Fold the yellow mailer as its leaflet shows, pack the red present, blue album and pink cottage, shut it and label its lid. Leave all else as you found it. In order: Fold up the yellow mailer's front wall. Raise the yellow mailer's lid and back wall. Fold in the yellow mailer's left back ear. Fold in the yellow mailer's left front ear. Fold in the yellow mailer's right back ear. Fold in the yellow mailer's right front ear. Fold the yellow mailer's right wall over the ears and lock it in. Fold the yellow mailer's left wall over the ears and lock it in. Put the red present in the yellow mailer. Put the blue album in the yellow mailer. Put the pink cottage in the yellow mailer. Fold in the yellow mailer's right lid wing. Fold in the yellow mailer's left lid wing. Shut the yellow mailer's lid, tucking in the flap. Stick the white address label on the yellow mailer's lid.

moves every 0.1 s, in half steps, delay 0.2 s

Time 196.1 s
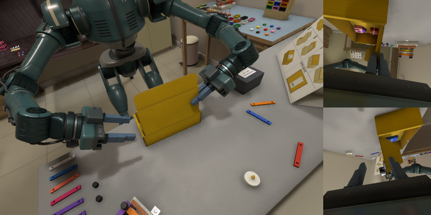C546 R467583311575559529463501593058e374560348 L511591340421550465536491407006e553569434

R570444516485500537500
R577456528486500533500e589426499
R581466535488502529500
R581472541490502525500
R571484542492500518500
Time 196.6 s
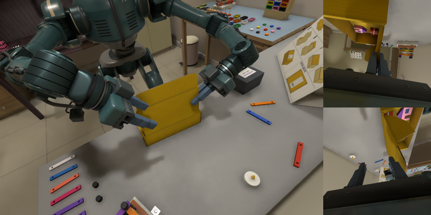C546 R487569315552583520464500593058e399540346 L511591340421550465536491407006e553568434

R553492536495500510500
R523496536498500504500
R496498538
R483508541
R484520546e460514487
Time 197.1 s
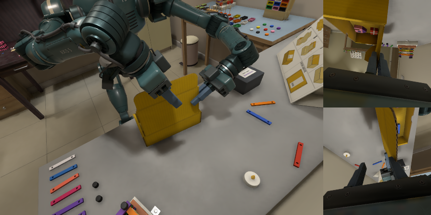C546 R497567327544588516464501593058e408536349 L510591340420550466534491407006e553568434

R486538542
R489554533
R495562515
R500556503
R502538499
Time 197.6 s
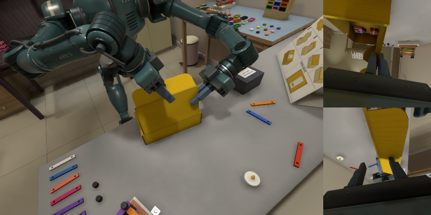C546 R494575335544588517464500593058e400542347 L510591340420550466534490406007e553569434

hold
hold
hold
R507504505493500514482 L507498499501494502540
R515494511490500525500 L514498504501494502540e509490511
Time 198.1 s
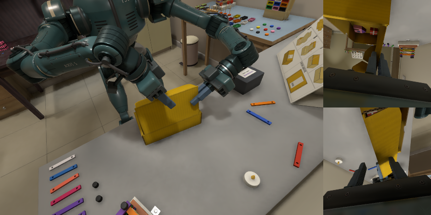C546 R494578334544588517464500593058e399544347 L510591340420550466534490406006e553569434

R519486513488500526500 L525496510501496502540
R518484511490500525500 L532492515500500500540
R512492505493500517500 L541492517500500500540
R507498502 L549492513502500499540
L545506482508500493540
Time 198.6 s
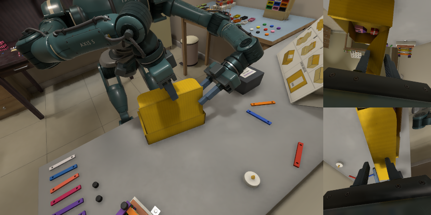C546 R498575337524596510464500593040e413535351 L518590343421550464536491407046e556567438

L539522447514498488535
L528532438517498486500
L521532445514500485500
L516532446514500485500
L491540450513498481500
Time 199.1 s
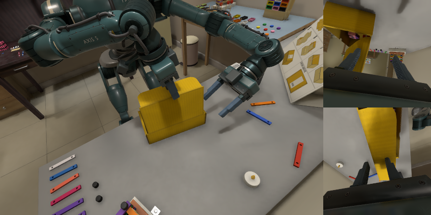C546 R498575337524597510464500593040e413535351 L528595332426561470536497407090e547561421

L455550454512498474500
L433554460509500479500
L424550465504500489500
L425548472
L429542477
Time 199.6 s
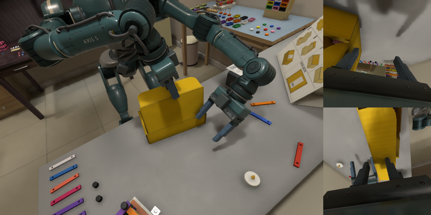C546 R498575337524597510464500593040e413535351 L516608321437574476536500407090e532560407

L440532486500500503500e479512494
L455522497498500504500
R500502500 L474512504
hold
hold
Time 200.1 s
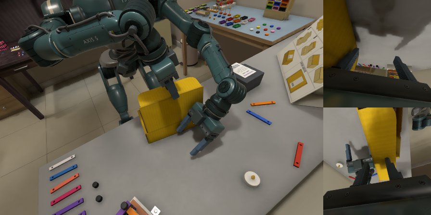C546 R498575337524597510464500593040e413535351 L501616318436573476536500407089e528564405

L500500500
hold
R502512511
R504522531500502500500
R501536544
R495546546500502500500e482518492
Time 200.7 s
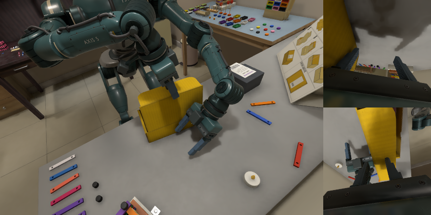C546 R498576340524597510464500593040e412536350 L501616318436573476536500407090e528564406

R489554542499502498500e478520490
R489558539
R489560530489500496500
R491554524474500491500
R492546518465500488500
